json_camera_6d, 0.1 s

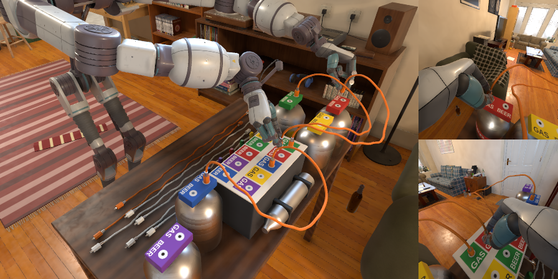R 214 3 879, 52 78 33, -32 55 -77, 2, tips 22 42 153, 24 72 154, 8 56 78. L 500 -204 1054, 6 100 -1, -100 6 6, 0, tips 22 -45 152, 24 -75 155, 9 -56 78. Base. Camera 781, -1 -78 -63
{"right": {"position": [0.214, 0.003, 0.879], "rotation": [0.789, -0.296, -0.539, -0.324, 0.545, -0.773], "gripper": 0.002, "thumb": [0.022, 0.042, 0.153], "index": [0.024, 0.072, 0.154], "middle": [0.008, 0.056, 0.078]}, "left": {"position": [0.500, -0.204, 1.054], "rotation": [-0.058, -0.009, -0.998, -0.997, 0.058, 0.057], "gripper": 0.000, "thumb": [0.022, -0.045, 0.152], "index": [0.024, -0.075, 0.155], "middle": [0.009, -0.056, 0.078]}, "base": [0.000, 0.000, 0.000]}

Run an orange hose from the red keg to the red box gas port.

{"right": {"position": [0.221, 0.010, 0.880], "rotation": [0.780, -0.328, -0.534, -0.326, 0.514, -0.793], "gripper": 0.000, "thumb": [0.024, 0.059, 0.147], "index": [0.027, 0.055, 0.148], "middle": [0.008, 0.056, 0.078]}, "left": {"position": [0.498, -0.192, 1.051], "rotation": [-0.086, -0.088, -0.992, -0.993, 0.095, 0.077], "gripper": 0.000, "thumb": [0.025, -0.063, 0.146], "index": [0.027, -0.054, 0.147], "middle": [0.009, -0.056, 0.078]}, "base": [0.000, 0.000, 0.000]}
